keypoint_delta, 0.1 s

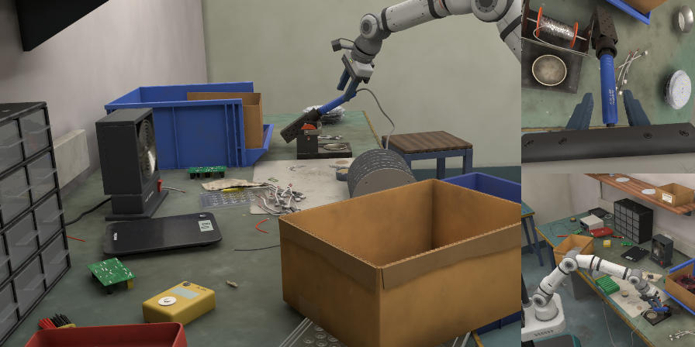R 231 271 1817, -35 84 42, -19 -50 84, 42. Camera 1201, -1 27 96, 100 5 0

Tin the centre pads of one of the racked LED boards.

R492519510499501500499501500
